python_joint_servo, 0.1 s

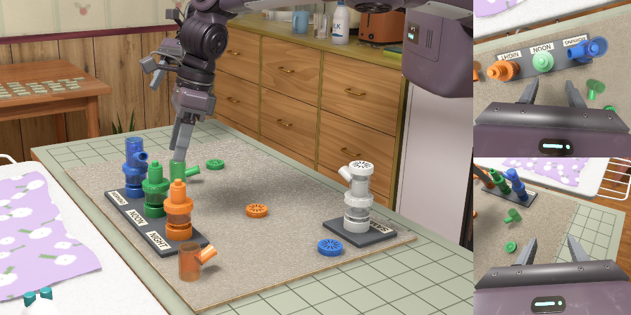R joints 96 59 -102 86 -40 19 -105, 649 -231 1024, 44 55 -71, 78 -63 0, 58. L joints 104 19 -111 70 -71 6 -34, 642 123 992, 25 2 -97, 7 -100 0, 51. Torso joints 746. Base. Camera 689 1191 1371, -14 -93 -35, -99 14 1
right.servo_j([1.672, 1.032, -1.772, 1.502, -0.702, 0.337, -1.838])
right.gripper.move(0.058)
left.servo_j([1.820, 0.332, -1.938, 1.218, -1.235, 0.109, -0.599])
left.gripper.move(0.051)
torso.move(0.746)
base.move(0.000, 0.000, 0.000)

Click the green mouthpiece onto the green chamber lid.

right.servo_j([1.672, 1.033, -1.772, 1.503, -0.702, 0.337, -1.838])
left.servo_j([1.790, 0.217, -1.929, 1.195, -1.213, 0.051, -0.477])
